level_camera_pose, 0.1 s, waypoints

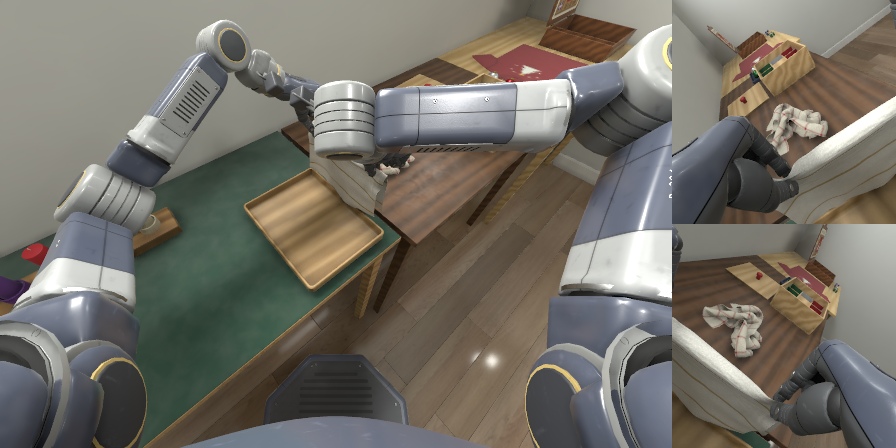R 77 345 377, 2 98 19, 66 -16 74, 0, tips 14 38 125, 17 52 126, 7 45 62, -10 43 56, -22 42 50. L -41 354 516, 19 98 1, -81 16 -56, 0, tips 14 -37 125, 17 -50 125, 7 -45 63, -10 -43 56, -22 -41 51. Base. Head 0 55. Camera 557, 0 82 57, 100 0 0
R519586344502598519566484574000t500500500i500500500m500500500r500500500l500500500 L490589379519598501419516444000t500500500i500500500m500500500r500500500l500500500 B500500500 E500500

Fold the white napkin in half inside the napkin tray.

R515594340501598519560484578000t502514495i502488496 L488595377519598501419517444000t502480494i503516493m500501501 E499498
